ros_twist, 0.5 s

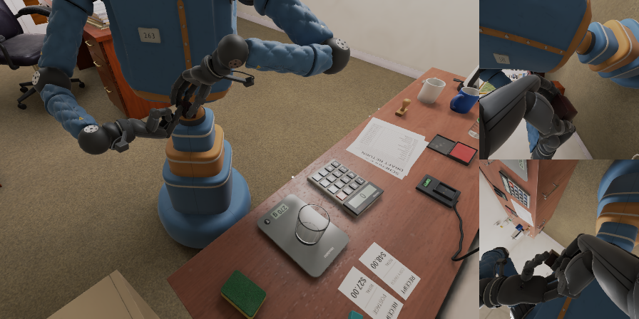R 339 58 277, -59 64 50, -34 37 -87, 0, tips 23 44 81, 24 49 124, 6 44 75, -13 40 67. L 326 80 270, 38 -48 -79, 83 55 7, 45, tips 17 -16 124, 26 -78 125, 6 -76 124, -15 -71 121. Camera 926 261 678, -70 -3 -71, -5 100 0

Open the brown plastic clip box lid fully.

right_twist: {linear: {x: -0.002, y: 0.002, z: 0.016}, angular: {x: 0.01, y: 0.00, z: -0.01}}
right_gripper: {position: 0.000}
right_thumb: {thumb_x: 0.000, thumb_y: 0.000, thumb_z: 0.000}
right_index: {index_x: 0.001, index_y: -0.003, index_z: -0.001}
right_middle: {middle_x: 0.000, middle_y: 0.000, middle_z: 0.000}
right_ring: {ring_x: 0.000, ring_y: 0.000, ring_z: 0.000}
left_twist: {linear: {x: 0.000, y: 0.000, z: 0.000}, angular: {x: 0.00, y: 0.00, z: 0.00}}
left_gripper: {position: 0.030}
left_thumb: {thumb_x: 0.000, thumb_y: 0.000, thumb_z: 0.000}
left_index: {index_x: 0.000, index_y: 0.000, index_z: 0.000}
left_middle: {middle_x: 0.000, middle_y: 0.000, middle_z: 0.000}
left_ring: {ring_x: 0.000, ring_y: 0.000, ring_z: 0.000}
